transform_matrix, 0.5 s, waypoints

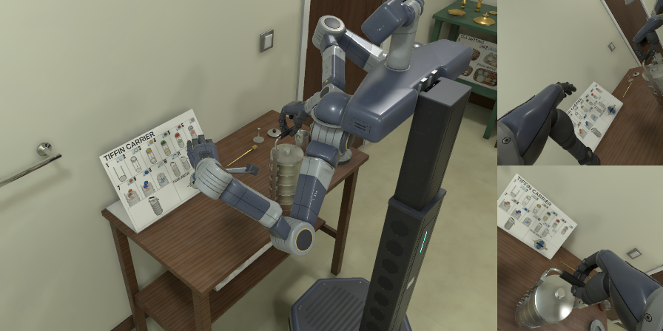R 332 80 334, 20 -2 -98, 98 -2 20, 14, tips 16 31 125, 24 60 126, 7 60 125, -10 42 57, -22 42 52. L 301 475 418, 41 -29 -87, -71 50 -50, 96, tips 15 28 114, 21 -121 115, 4 -122 116, -13 -122 112, -28 -118 91. Base. Camera -492 1180 1255, 53 -58 -62, -74 -67 0
right matrix: 0.027 0.980 0.198 0.332 1.000 -0.024 -0.021 0.080 -0.016 0.198 -0.980 0.334; gripper: 0.014; thumb: 0.016 0.031 0.125; index: 0.024 0.060 0.126; middle: 0.007 0.060 0.125; ring: -0.010 0.042 0.057; little: -0.022 0.042 0.052
left matrix: -0.572 -0.711 0.410 0.301 -0.820 0.495 -0.285 0.475 0.000 -0.499 -0.866 0.418; gripper: 0.096; thumb: 0.015 0.028 0.114; index: 0.021 -0.121 0.115; middle: 0.004 -0.122 0.116; ring: -0.013 -0.122 0.112; little: -0.028 -0.118 0.091
base: 0.000 0.000 0.000

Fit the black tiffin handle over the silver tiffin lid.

right matrix: 0.027 0.980 0.197 0.332 1.000 -0.023 -0.020 0.080 -0.015 0.198 -0.980 0.327; gripper: 0.000; thumb: 0.016 0.038 0.123; index: 0.023 0.057 0.124; middle: 0.006 0.056 0.124; ring: -0.011 0.043 0.057; little: -0.021 0.041 0.053
left matrix: -0.572 -0.711 0.410 0.301 -0.820 0.496 -0.284 0.475 -0.001 -0.499 -0.867 0.419
